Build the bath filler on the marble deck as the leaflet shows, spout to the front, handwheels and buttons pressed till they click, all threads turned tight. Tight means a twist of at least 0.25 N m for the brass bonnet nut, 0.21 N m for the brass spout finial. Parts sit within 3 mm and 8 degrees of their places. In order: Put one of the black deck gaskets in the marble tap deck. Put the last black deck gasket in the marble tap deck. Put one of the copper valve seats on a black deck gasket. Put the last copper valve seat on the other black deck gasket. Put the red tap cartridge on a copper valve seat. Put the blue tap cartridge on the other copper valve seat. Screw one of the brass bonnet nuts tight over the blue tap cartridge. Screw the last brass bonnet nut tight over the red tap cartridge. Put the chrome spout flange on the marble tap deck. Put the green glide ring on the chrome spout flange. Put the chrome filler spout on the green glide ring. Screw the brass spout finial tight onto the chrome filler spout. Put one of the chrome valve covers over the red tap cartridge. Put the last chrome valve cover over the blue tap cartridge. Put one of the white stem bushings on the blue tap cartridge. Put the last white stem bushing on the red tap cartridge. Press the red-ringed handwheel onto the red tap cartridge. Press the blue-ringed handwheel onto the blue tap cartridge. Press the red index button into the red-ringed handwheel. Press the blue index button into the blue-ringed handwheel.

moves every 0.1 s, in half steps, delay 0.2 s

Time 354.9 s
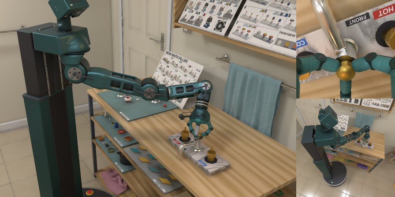C525 R565701567500600500534500594021t500481635i517510635m484509635e505644582

Rt500504498i495497497m506497497
Rt500500499i499500500m501500500
R501496501500482500500t500499500i501500500m499500500
R501498501500454500500t500499500i501501500
R501498501500432500500t500499499i501501499m499501499
R499500501500418500500t500498499i502501499m498501499
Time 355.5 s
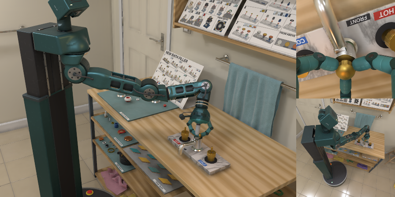C525 R565700567500600500526500597024t500479636i518510636m483510636e504646582

R497500500500402500500
R497502500500390500500
R499500499500386500500
R499500499500386500500m499501500
R500500497501386499500
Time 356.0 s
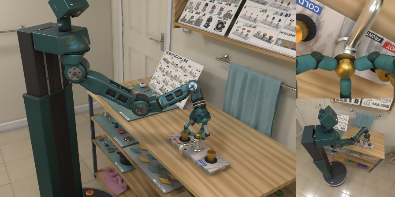C525 R565700568500600500445499584029t500477635i520512635m481511635e495666582

R500500497500410497500t500500501i500500501m499501501
R500500497500454497500
Ri500500501
hold
Rt500505500i496498500m504498500
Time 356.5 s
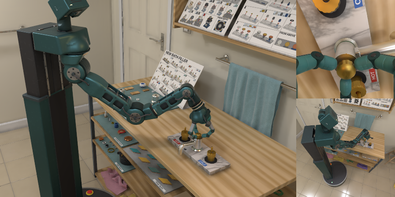C525 R565700568501600500404501527030t500477636i520512636m480512636e489674576

hold
Ri496498500
Rt500498500i501500500m504498500
Rt500503497i494497496m505497497
Rt500511492i485491488m514492489
Rt500515491i481489485m517490486
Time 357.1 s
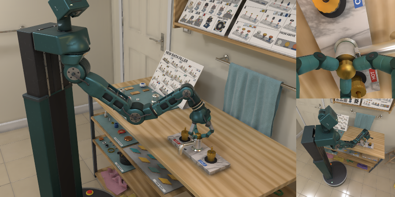C525 R565700568500600500404500528025t500479637i519511637m483510637e489674576

Rt500513492i482490487
R500496500500524500500t500512493
R499496501500568500500
R499496501500602500500
R500496503499614501500t500513492i482489486m519489485
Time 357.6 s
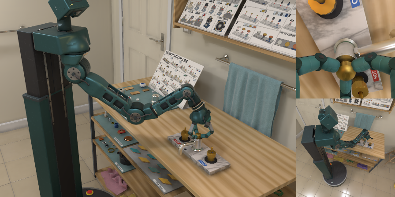C525 R565701567500600500408500539020t500482635i516509635m484509635e490674576

R500496503499616501500t500515490i480488483m521488482
R500496503500616500500t500517488i478487480m523487479
R503496503499608499500i478487481
R503496500499594501500m522487480
R501494499499582501500
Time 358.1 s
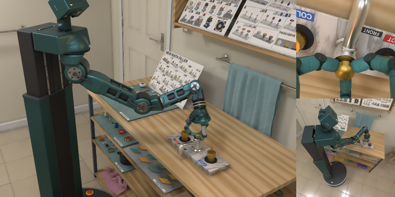C525 R565701568501600501482499598019t500481635i515509635m485509635e497663582

R500494497500564500500
R497494497500536500500
hold
R497494503
hold
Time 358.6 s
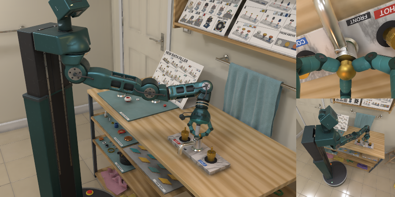C525 R565701567500600500533500594019t500482635i517510635m486508635e505645582

R497496503t500510494i486491491m512492491
R497498503t500501499i498499499m502499499
Rt500499500i499500500m499500500
Rt500498500i500500499
Rt500499499i501500499m499500499
Rt500498499i502501499m499500499
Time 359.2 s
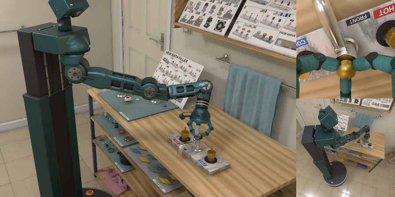C525 R565700567500600500533500594023t500480636i518510636m484509636e505644582

R499502501t500496499i504502500m496503499
Rt500495500i504502501m495503500
Rt500497501i502501501m495503501
Rt500500501m498501501
R501490499500494500500t500495501i505503501m495503501
R500474500500484500500t500491504i508505504m492505504
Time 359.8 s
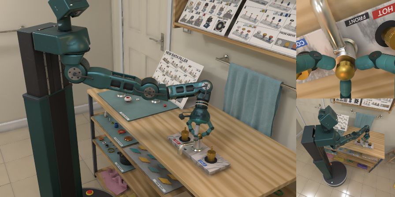C525 R565701568500600500534500594034t500474636i522513636m479512635e505644582

R500458503500474500500
R498450510500466500500
R497456525500462500500t500499500
R495472544500462500500
R493488568500462500500
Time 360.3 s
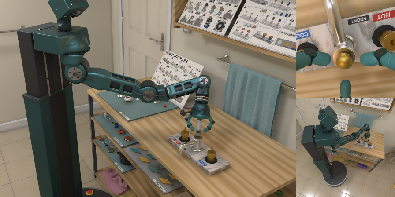C525 R565693568500600500518500598052t500466640i529517640m471517640e503649583

R491498586500462500500
R488504600500462500500
R485506606500462500500
R480508610500462500500
R475508610500462500500
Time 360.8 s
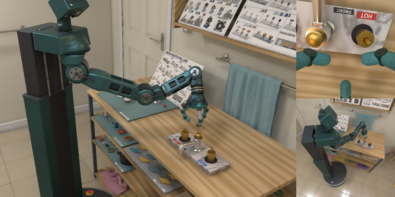C525 R563690586500600500483500599052t500466639i530517640m470517640e499656593

R470506611500462500500
R468506608501462501500
R465506608501462501500
R461506607500462500500
R456504605500462500500
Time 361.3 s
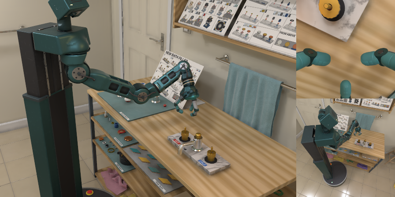C525 R556692615500600500451500587052t500466639i530517640m470517640e492662608

R454506602500462500500
R452506604503462500500
R448506602503462500500
R445504599500464500500
R444504598500464500500
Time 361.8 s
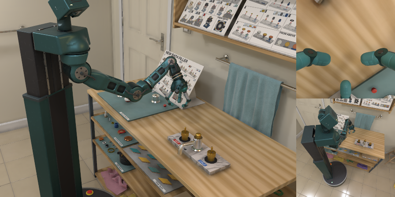C525 R545693642500600500424500565052t500466639i530517640m470517640e483666621

R440506596501462501500
R435506595501462501500
R433506592500464500500
R431504590500464500500
R430504589501462499500
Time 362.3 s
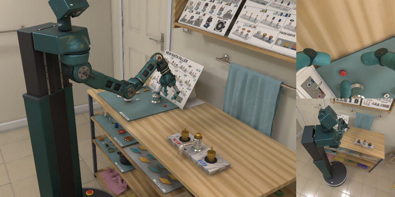C525 R530695668500600500407500537052t500466639i530517640m470517640e472667632

R427504586503462500500
R424506583501462501500
R423506582500464500500
R419506580500464500500
R416506577501462501500
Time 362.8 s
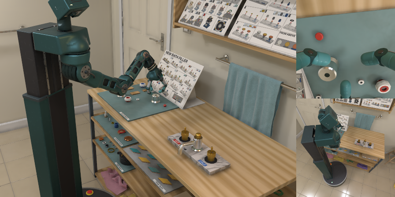C525 R511696690500600500400500504052t500466639i530517640m470517640e461667641

R413506574501462501500
R413506571503462500500
R411506569501462499500
R408506566500462500500
R409506561500462500500
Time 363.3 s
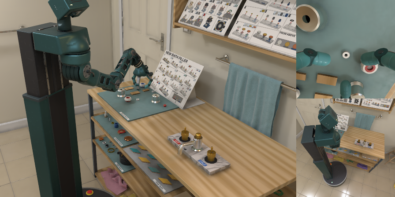C525 R490698710500600500404500471052t500466639i530517640m470517640e450664648

R409506559501462501500
R412510553501462501500
R417514546501464501500
R437520532501474501500
R470524515
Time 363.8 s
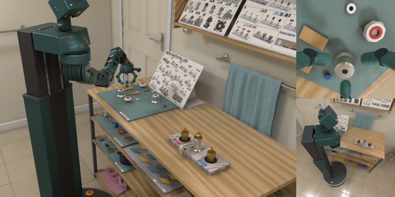C525 R466700726500600499420500440052t500466639i530517640m470517640e438661654

R493520504
R500510500
hold
hold
hold
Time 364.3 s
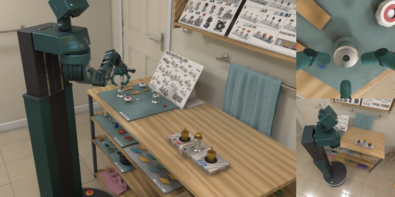C525 R458704730500600500427500431052t500466639i530517640m470517640e435661655

R501500499
hold
hold
hold
R499516499501498499500
R499532499
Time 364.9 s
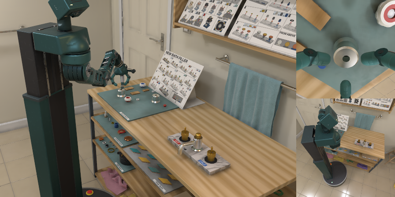C525 R458704730500600500427500431052t500466639i530517640m470517640e435661655

R500544497
R500540500
R500534500
R500524500
hold
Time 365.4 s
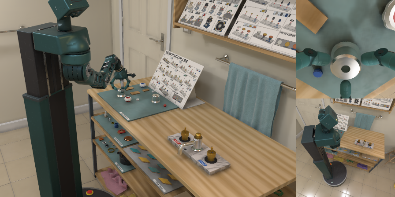C525 R458713730500600500428500431052t500466639i530517640m470517640e434664653

hold
hold
Rt500505497i496497497m505497497
Ri491495497m509495497
Ri492495497
Rt500497501i502501500m498501500
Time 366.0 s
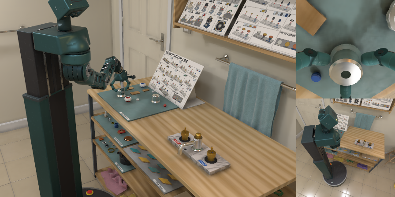C525 R458715730500600501428501431051t500467639i529517640m471517639e434664653

Rt500501500i497498498m502499498
R500500500t500507498i492495495m508496495
Rt500510496i487493493m512493493
hold
Rt500512493i485491491m514492492
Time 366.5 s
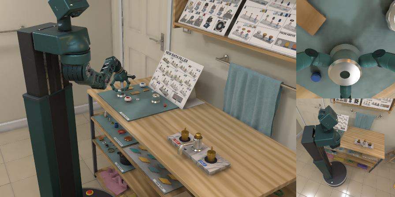C525 R458715730500600501428500431044t500469638i526515637m474515637e434664653

hold
hold
R500484500
R500464500
R500436500
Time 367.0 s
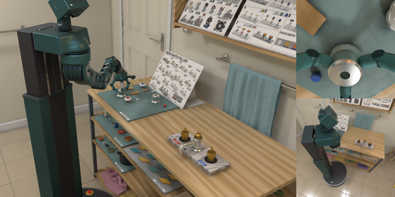C525 R458715730500600501428500431042t500470637i525515637m475514636e434664653

R502414496
R512400486500504500500
R526406470500506500500
R549438445497512500500
R567470425497516500500
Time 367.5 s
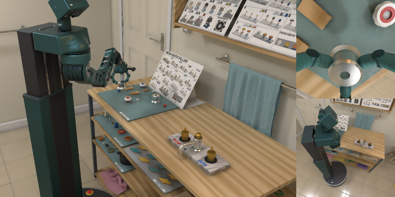C525 R459698729500600501427501431041t500470637i525515637m475514636e435661654

R577490413499518501500
R576494411499520501500
R577498410499520501500
R574498410499520499500
R574498410499522499500
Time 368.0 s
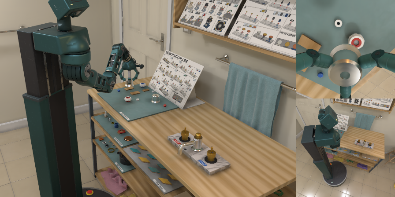C525 R475689711500600501419501442041t500470637i525515637m475514636e444668648

R573496408497524500500
R573498408499524501500
R570496408499524501500
R569496407500524500500
R569496407499524499500
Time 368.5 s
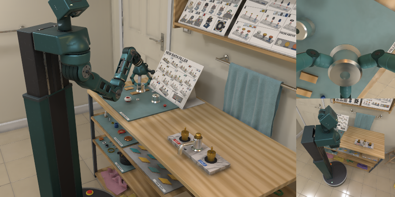C525 R494688688500600501409501459041t500470637i525515637m475514636e454676638

R567498405497524500500
R566496407497526500500
R565496405500526500500
R562496402500526500500
R560496401500526500500
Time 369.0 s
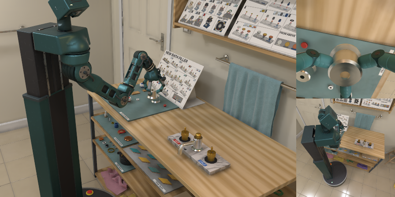C525 R511687663500600500402500480041t500470637i525515637m475514636e464679627

R560496401499526499500
R560496401499528499500
R558496401500528500500
R556496400500526500500
R553496399499526499500
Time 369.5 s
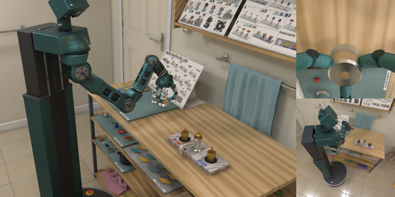C525 R527687638500600501400500504041t500470637i525515637m475514636e474680615

R553496399497526500500
R552496398499526501500
R552494398500524500500
R549496398500524497500
R545504405499522499500
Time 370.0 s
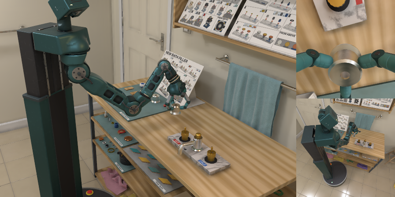C525 R541686612500600500404499527041t500470637i525515637m475514636e483677602

R539512416499520499500
R524522450500512500500
R508524482
R500516500499500499500
hold
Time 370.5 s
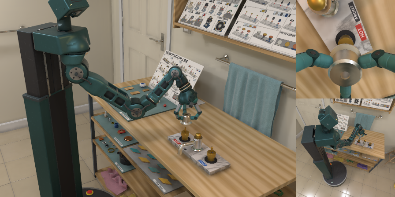C525 R552688590500600501410500544041t500470637i525515637m475514636e488675590

R499500501
hold
R500502500
R500512500
R497524500
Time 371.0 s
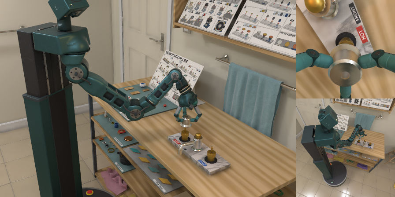C525 R552690590500600500410500544041t500470637i525515637m475514636e487676590

R497536500
R497542500
R499538499
R500530500
R500520500
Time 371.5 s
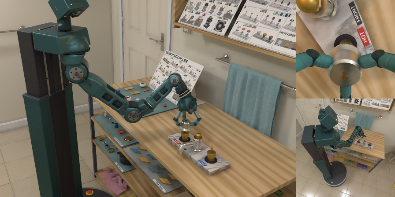C525 R552697590500600500410500544041t500470637i525515637m475514636e484680589

R500514500
R500508500
hold
hold
hold
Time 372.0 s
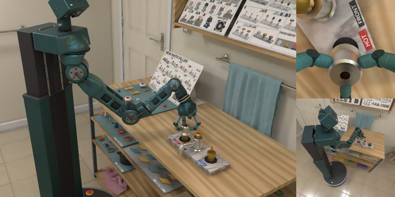C525 R552702590500600500410500544041t500470637i525515637m475514636e482682589

R500512500
R500526500
R499534499i485492492m514493493
R500534500
R500528500
R499518501t500509495i489494494m511495495
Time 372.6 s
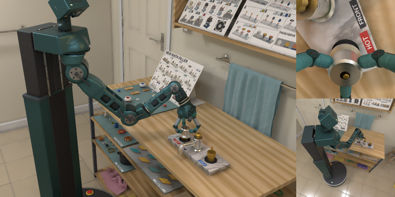C525 R552707590500600500410500544041t500470637i525515637m475514636e480684589

Rt500503499i496498499m504498499
R500498500t500499500i500500501m500500501
R500496500t500499500i501500500m499501500
Rt500498499i501501499m499501499
Rt500498500i502501499m498501499
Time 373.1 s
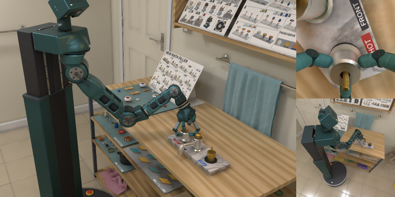C525 R552711590500600500410500544043t500469637i526515637m475515637e478685589

Rt500496503i503502501m497502501
Rt500497503
Rt500499501i502501502m498501502
R500496500t500501500
R500482500
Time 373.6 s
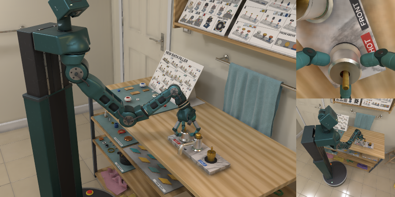C525 R552710590501600500410500544052t500464639i530517638m471517638e478685589

R500462500t500500501i500500501m499500501
R499434501
R497414508500498500500
R489418535500490500500
R480438566500480503500
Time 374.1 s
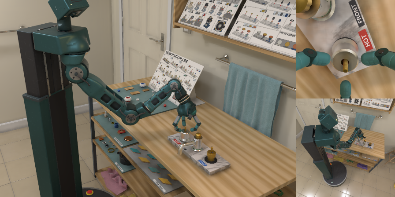C525 R551701590501600500410501544053t500465640i530517640m470517639e481682589

R472470593500472503500
R471494605500468500500
R468510608500468500500
R468510608500468500500
R468510608500468500500
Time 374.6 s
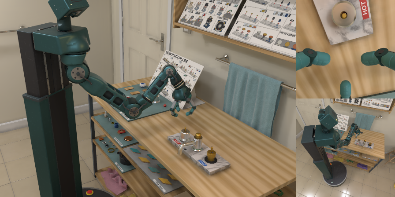C525 R546691610500600500403500524053t500465640i530517640m470517639e483678598

R469512607501468501500
R468512608501468501500
R468510608500468500500
R468510608501470499500
R468510608503470500500
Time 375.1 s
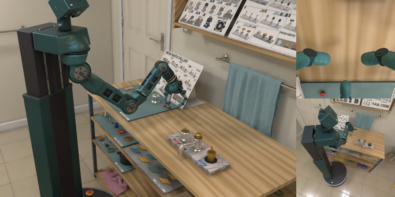C525 R537694638500600500400500496053t500465640i530517640m470517639e477679611

R468510608501470501500
R468508608500470500500
R468510608501470499500
R470510608501472499500
R468510608503474500500
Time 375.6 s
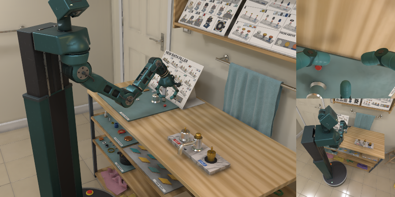C525 R529696666500600499405500469053t500465640i530517640m470517639e472676623

R468508608503474500500
R468510608501474499500
R469510607501474499500
R472514598501478499500
R475518584503482500500
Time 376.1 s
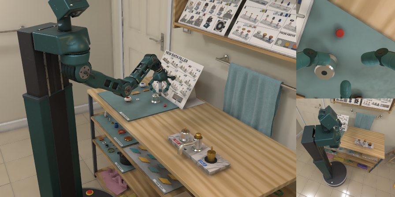C525 R521699694500600499415500447053t500465640i530517640m470517639e468667636

R485522553503488500500
R495524521
hold
R501508499
R501500499
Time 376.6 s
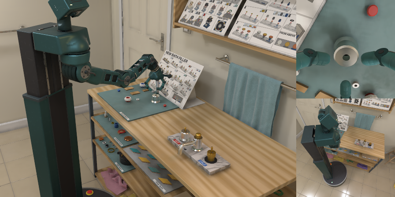C525 R516704709500600500422500437053t500465640i530517640m470517639e466656644

hold
R501502499
R501514499
R500530497
R499540499
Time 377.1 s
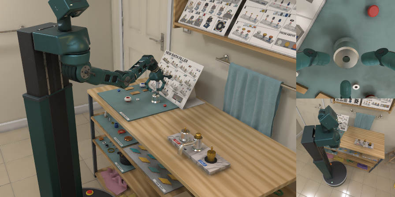C525 R516705709500600501422500438053t500465640i530517640m470517639e466657644

R500542500
R500534500
R500522500
R500510500500500500500
hold
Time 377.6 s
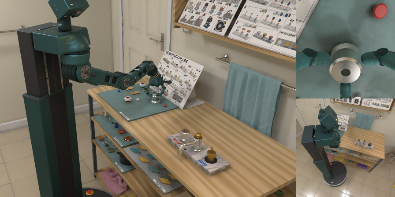C525 R516714709500600500422500438053t500465640i530517640m470517639e465659643

hold
Rt500502497i498499496m503498497
Rt500506496i493496496m508496497
Rt500505497i494497497m504497497
Rt500506499m503498499
Rt500499502i497498499m503498498
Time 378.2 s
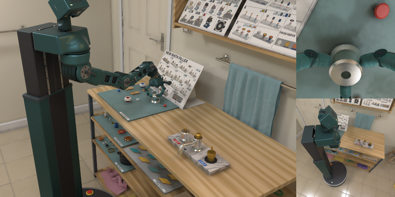C525 R516715709500600500422500438045t500469637i527515637m474515637e465659643

Rt500503500i492496496m509495496
Rt500507497i487493493m514492492
Rt500509495i487493492m514492492
Rt500509496i488493493
Rm512493493
